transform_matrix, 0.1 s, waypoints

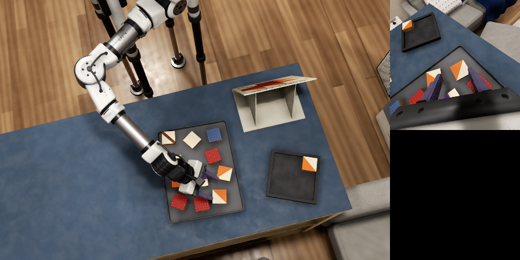R 783 -232 76, 53 40 -75, 60 -80 -1, 61. Base. Camera 1032 -360 1433, -32 14 -94, 58 81 -7
matrix: 0.603 0.598 0.528 0.783 0.441 -0.801 0.404 -0.232 0.665 -0.011 -0.747 0.076; gripper: 0.061
base: 0.000 0.000 0.000

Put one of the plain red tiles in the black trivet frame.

matrix: 0.591 0.621 0.514 0.763 0.458 -0.783 0.420 -0.287 0.664 -0.012 -0.748 0.070
base: 0.000 0.000 -0.001
